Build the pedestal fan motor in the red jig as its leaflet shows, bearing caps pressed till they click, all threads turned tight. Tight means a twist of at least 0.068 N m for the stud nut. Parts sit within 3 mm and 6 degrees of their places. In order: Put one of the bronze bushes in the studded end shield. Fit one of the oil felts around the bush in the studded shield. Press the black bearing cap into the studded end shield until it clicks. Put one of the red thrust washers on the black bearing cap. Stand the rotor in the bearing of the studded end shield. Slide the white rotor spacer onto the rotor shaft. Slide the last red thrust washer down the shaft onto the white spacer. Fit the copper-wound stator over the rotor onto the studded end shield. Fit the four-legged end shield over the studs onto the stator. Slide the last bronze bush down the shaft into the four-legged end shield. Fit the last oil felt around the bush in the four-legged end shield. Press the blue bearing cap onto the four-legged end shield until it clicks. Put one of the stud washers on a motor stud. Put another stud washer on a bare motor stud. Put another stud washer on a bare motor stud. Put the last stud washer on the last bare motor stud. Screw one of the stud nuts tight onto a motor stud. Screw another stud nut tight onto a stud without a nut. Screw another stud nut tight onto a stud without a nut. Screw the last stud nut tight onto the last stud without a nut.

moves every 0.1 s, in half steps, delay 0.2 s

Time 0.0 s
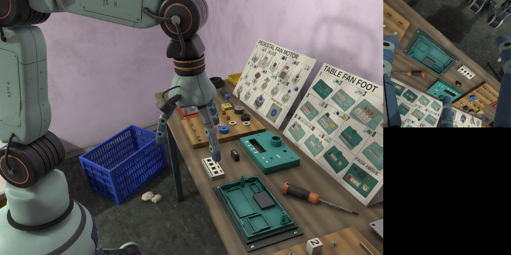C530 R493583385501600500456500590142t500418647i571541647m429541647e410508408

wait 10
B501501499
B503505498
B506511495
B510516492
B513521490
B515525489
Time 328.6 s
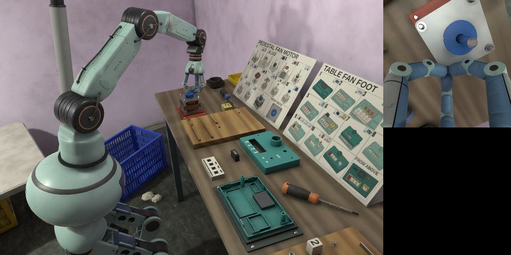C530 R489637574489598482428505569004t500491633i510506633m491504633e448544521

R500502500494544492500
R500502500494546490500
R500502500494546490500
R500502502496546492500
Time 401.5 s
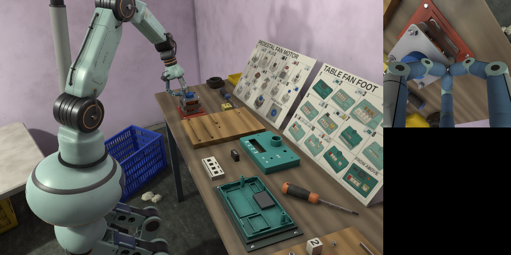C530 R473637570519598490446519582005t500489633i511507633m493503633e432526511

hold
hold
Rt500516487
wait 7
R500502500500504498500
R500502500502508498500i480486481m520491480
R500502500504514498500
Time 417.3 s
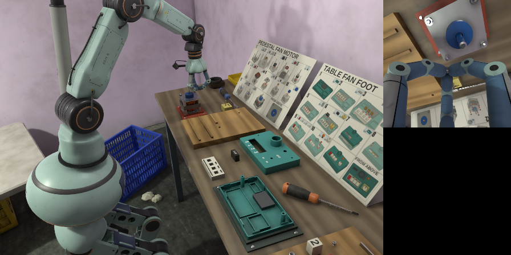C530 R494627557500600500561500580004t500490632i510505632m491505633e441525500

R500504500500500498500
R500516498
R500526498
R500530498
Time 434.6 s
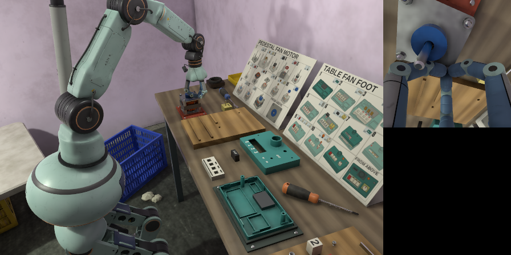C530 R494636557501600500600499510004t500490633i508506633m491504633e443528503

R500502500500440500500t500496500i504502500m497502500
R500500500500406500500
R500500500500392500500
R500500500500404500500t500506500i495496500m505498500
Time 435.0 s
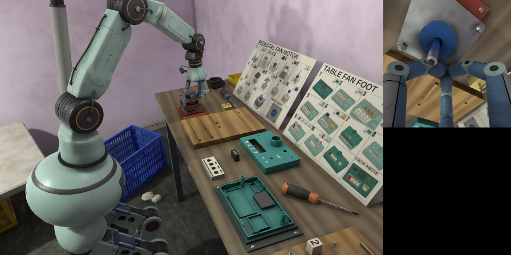C530 R494637557501600501587499549010t500487633i511507633m489505633e443528503

R500500500500450500500t500506499i495497499
R500500500500504500500t500506499i495497499
R500500500500556500500t500502498i497498497m502499498
R500502502500594500500t500504497i494496495m506497495
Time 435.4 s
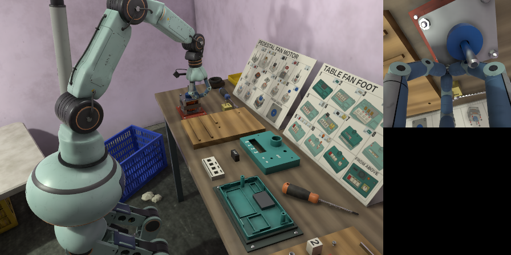C530 R494636557501600501562498578005t500490634i510506634m491505634e443527503

R502502502500610502500
R502502500500596502500t500503498i496498497m504499497
R500502500500550500500t500501500i499500500m501500500
R500502500500498498500t500499500i502501500m499501500
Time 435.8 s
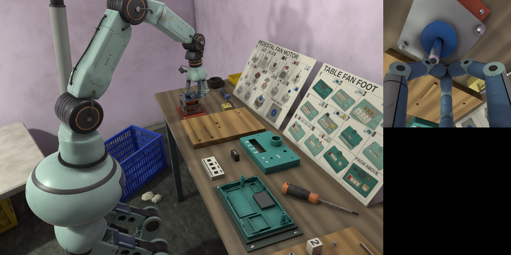C530 R494636557500600501598500517005t500489633i509505633m490504633e444528503

R500502500500444500500t500496500i504502500m497503500
R500502500500404500500
R502500500500392500500
R500500500500406500500t500506499i495497499m505498499
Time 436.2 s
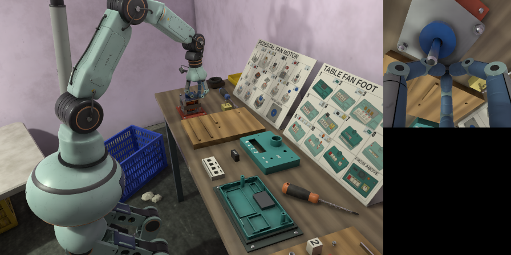C530 R494637557501600501592499540009t500487633i511507633m489506633e444528503

R500500500500450500500t500506499i495497499
R500500500500502500500t500506500m505497500
R500500500500556500500t500501499i499499499m501499499
R500502502500594500500t500504497i495497496m504497496
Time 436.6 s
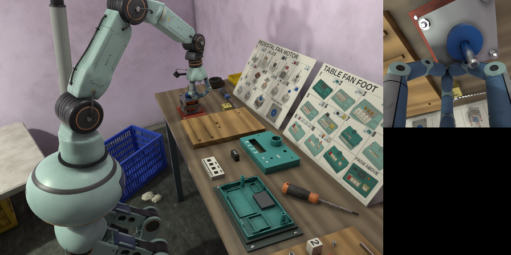C530 R494636557501600501562499579006t500489634i510506633m491505633e443528503

R500502502500608500500t500504496
R502502502500596500500t500503498i496498498m503498498
R502502500500552500500t500501500i499500500m501500500
R500500500500498500500t500499501i502501501m499501501
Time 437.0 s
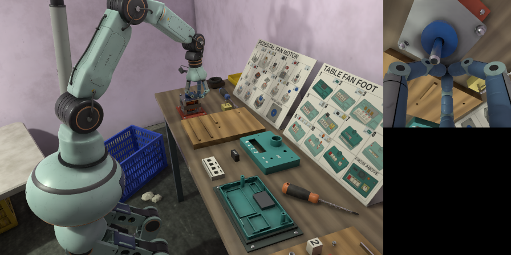C530 R494637557501600501597499525006t500489633i510505633m491505633e443528503

R500502500500444500500t500497500i504502500m497502500
R502502500500406500500m497502500
R502500500500390500500i502501500
R500500500500402500500t500506499i495498499m505497499
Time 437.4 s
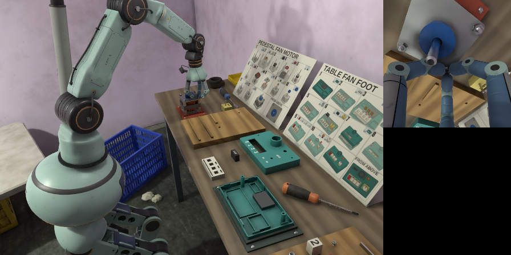C530 R494637557501600501588499548011t500487633i513507633m489507633e444528503

R500500500500450500500t500506499m505497499
R500500500498502500500t500506500
R500500502500556500500t500501499i499499499m501499499
R500502502500594500500t500504497i495497496m505497496
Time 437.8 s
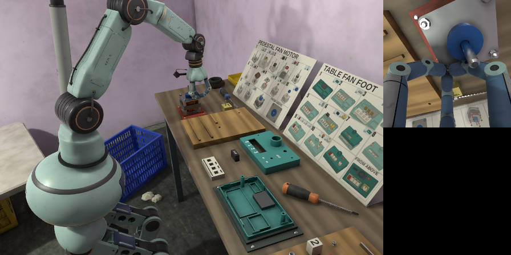C530 R494636557501600501560499580006t500490633i510506633m491505633e444528503

R500502502500610500500
R500502502500598500500t500502498i497499498m503498498
R502502502500550500500t500501500i499500500m501500500
R502502502500498500500t500498500i502501500m498501500
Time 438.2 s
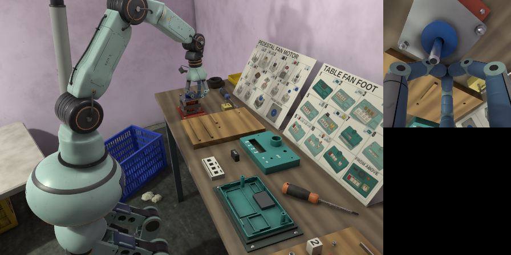C530 R494636557501600500597499525004t500490633i509505632m492505633e444528503

R500502500500444500500t500497500i503502500m497502500
R500502500500406500500
R500500500500392500500
R500500500500406500500t500505500i496498500m504498500
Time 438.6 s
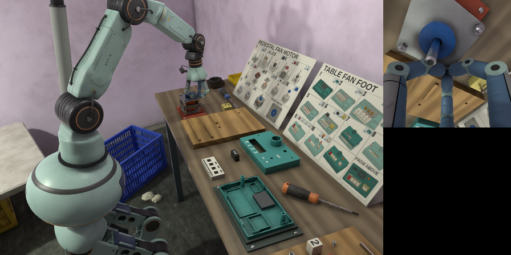C530 R494637557501600500592499540009t500488633i511506632m490506633e444528503

R500500500500448500500
R500500500500502500500t500505500
R500500502500556500500t500501499i499500499m501499499
R500502502500596500500t500504496i495497496m505497496
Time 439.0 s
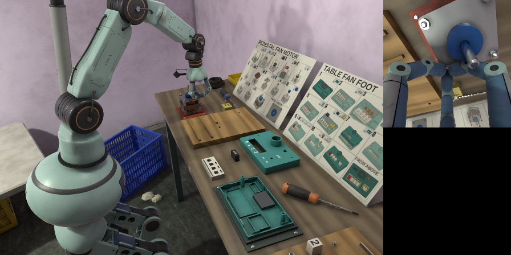C530 R494636557501600501562499579005t500490634i510506633m491506633e443528503

R502502502500610500500
R500502500500596500500t500503498i497498498m503498498
R500500500500552500500t500501500i499500500m501500500
R500500500500498500500t500498500i502501500m499501500
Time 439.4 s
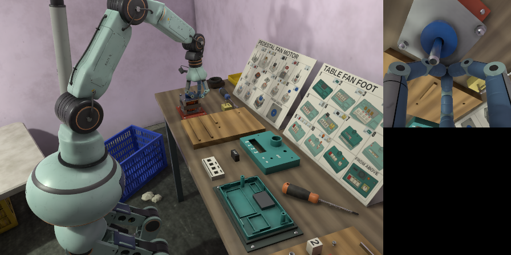C530 R494637557501600500597499525005t500489633i509505632m491505633e444528503

R500502500500444500500t500496500i504502500m497502500
R500502500500404500500i503502500
R500500500500390500500t500498500i501501500
R502500500500406500500t500506499i496497500m505497499
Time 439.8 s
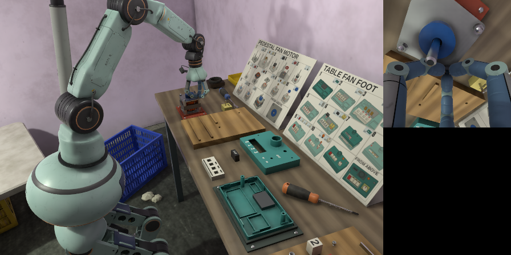C530 R494637557501600500592499540010t500487633i511507633m489506633e444528503

R502500500500450500500i496497500
R500500500500502500500i496497500m505497500
R500500500500558500500t500501499i499499499m501500499
R500502502500594500500t500504497i494497496m505497496
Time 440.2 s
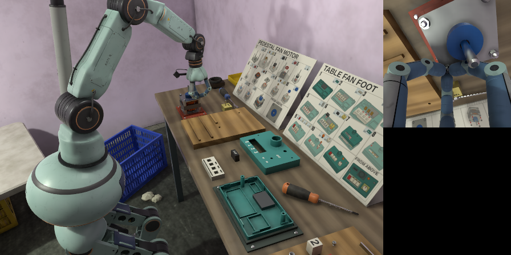C530 R494636557501600501562499579006t500489634i510506634m491505633e444528503

R500502502500608500500i494497495
R500502502500596500500t500503498i496498497m503498497
R500502502500550500500t500501500i499500500m501500500
R500502502500498500500t500498500i502501500m499501500
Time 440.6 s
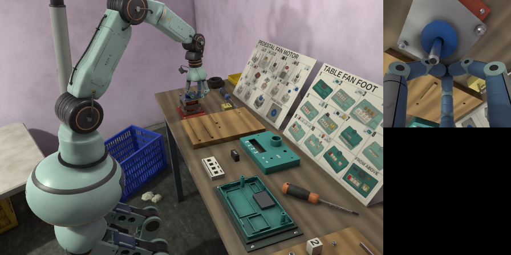C530 R494637557501600500597499525006t500489633i510505633m491505633e444528503

R500502500500444500500t500497500i504502500m497502500
R500502500500404500500t500497500
R500500500500392500500i502501500
R500498500500404500500t500506500i495498500m505497500
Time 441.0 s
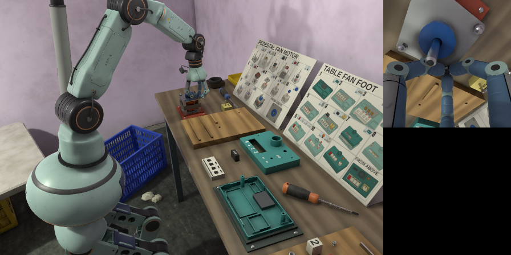C530 R494637557501600500587499549011t500486633i513507633m489507633e444528503

R500500500500448500500m505497500
R500500500500502500500
R502500502500558500500t500501499i499499499m501499499
R502502502500596500500t500504496i495497495m506496495
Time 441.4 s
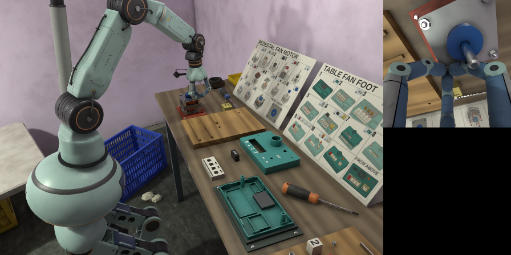C530 R494636557501600501559499581006t500490634i510506634m491506634e443528503

R500504502500610500500
R500502500500596500500t500505497
R500502502500556500500i494497496
R500502502500518500500t500506496m506496495
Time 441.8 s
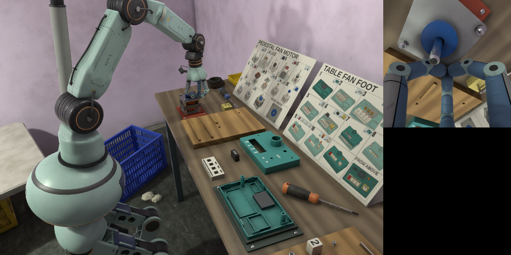C530 R494637557501600500597499526004t500490633i509505633m492505633e444528503

Ri493496495m507496494
Rt500507496i492495495m508495494
Rt500505497i495497496m506497496
R500502502500496500500t500501499i499499499m501499499
R502502502500480500500t500498500i501501500m499501500
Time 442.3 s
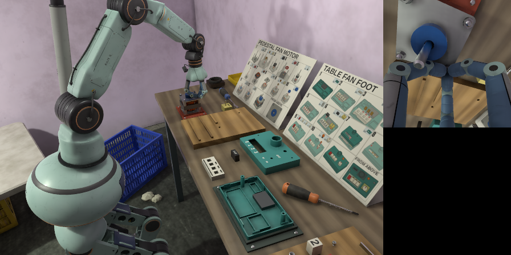C530 R494637557501600500599499510004t500490633i509505633m492505633e444528503

R502502502500442500500t500496500i503502500m497502500
R500502500500406500500t500497500
R500500500500392500500i502501500
R500500500500404500500t500506500i496497500m504497500
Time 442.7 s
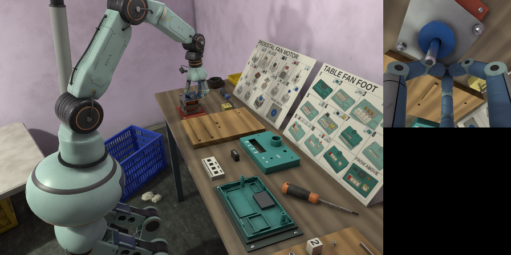C530 R494637558501600500592499539008t500487633i511506633m490506633e444528503

R500500500500448500500t500506500i496497500
R500500500500502500500i496497500
R500500500500556500500t500502498i498499498m502499498
R500502500500594500500t500504496i495497496m505497495
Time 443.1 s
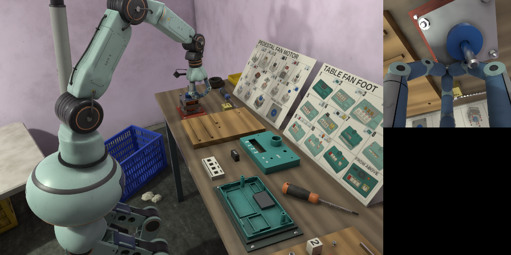C530 R494636557501600501559499580005t500489634i510505633m491505634e444528503

R500502500500610500500
R500502500500598500500t500503498i497498498m503498498
R500502500500554500500t500501500i499499500m501500500
R502502500500498500500t500498501i502501501m499501501
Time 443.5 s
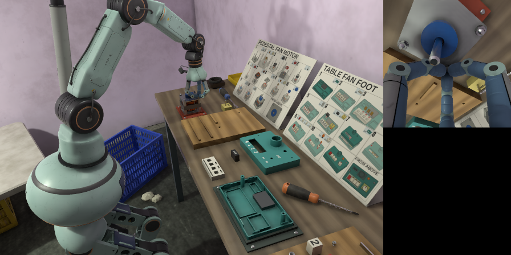C530 R494637557501600500598499518005t500489633i509505633m491505633e444528503

R502502500500442500500t500496500i504502500m497502500
R500502500500404500500t500496500
R500500500500390500500i502501500
R500498500500404500500t500506499i495497499m505497499
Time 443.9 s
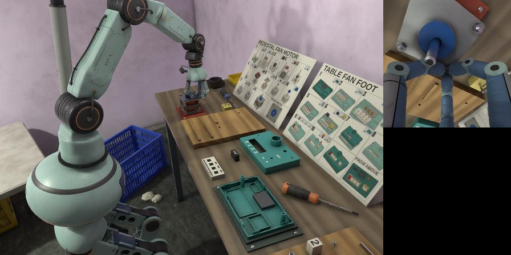C530 R494637557501600501587499549011t500486633i512507633m489506633e444528503

R500500500500450500500t500506499i495497499m505497499
R500500500500502500500t500506500i495497500m505497500
R500500500500556500500t500501499i498499499m501499499
R500502502500594500500t500504497i495497496m505497496
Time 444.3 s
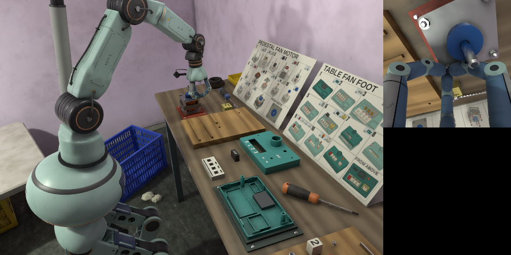C530 R494637557501600501560499580006t500489633i510506633m491505633e444528503

R500504502500608500500m505497495
R500502500500598500500t500503498i497498497m503498497
R500502502500552500500t500501500i499500500m501500500
R502502502500498500500t500498501i501501501m499501501
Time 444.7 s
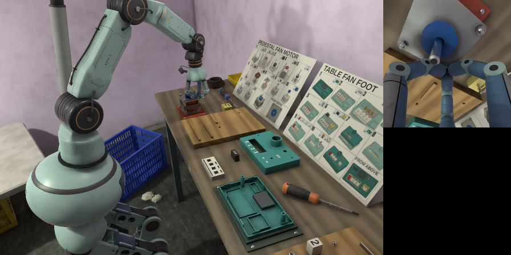C530 R494637557501600500597499526006t500489633i510505633m491505633e443528503

R502502502500444500500t500496501i504502501m497502501
R500502500500406500500
R500500500500392500500t500498500i502501500
R500500500500404500500t500507499i494497499m506496499
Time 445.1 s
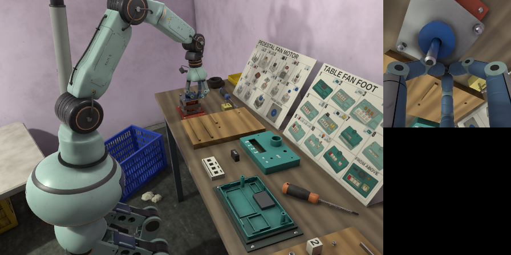C530 R494637558501600501587499549011t500486634i513507634m489507634e444528503

R500500500500450500500m506496499
R500500500500502500500m506496499
R500500500500556500500t500502498i498499498m503498497
R500502500500596500500t500504496i494497495m506496495
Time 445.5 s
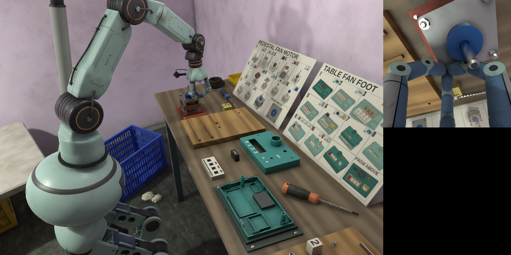C530 R494636557501600501562499579005t500489635i510506634m491505635e443528503

R500504502500610502500t500504496
R500502502500594502500t500503498i496498497m503498497
R500502500500552500500t500501500i499500500m501500500
R500502500500500500500t500499501i502501501m499501501
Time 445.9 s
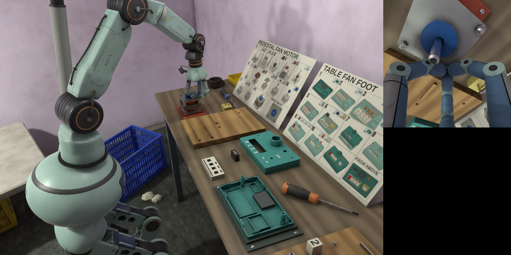C530 R494637557500600501597499526004t500490633i509505633m492505633e444528503

R500502502500444500500t500496501i504502501m497502501
R500502502500406500500t500495500i504502500m496502500
R500502500500392500500m497502500
R500500500500406500500t500507499i494497499m502499499
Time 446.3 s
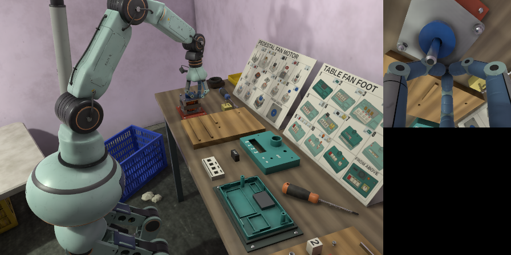C530 R494637558501600501587499549010t500486634i512506634m490506634e444528503

R500500500500450500500t500507499i494497499m502499499
R500500500500500500500t500506499m501499499
R502500500500556500500t500502499i498499499m502499499
R502502500500596500500t500504496i494497495m505497496
